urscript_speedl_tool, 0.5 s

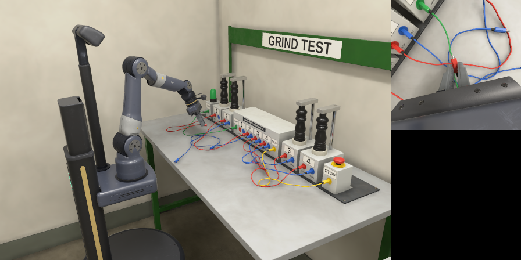R 9 643 1723, 41 91 -9, -19 -1 -98, 11. Base. Camera 1581, -2 37 93, 100 5 0

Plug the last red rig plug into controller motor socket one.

speedl(in_tool([0.210, 0.056, 0.105, 0.43, 0.00, -0.89]), a=5)
rq_move(255)
set_base([0.000, 0.000, 0.000])
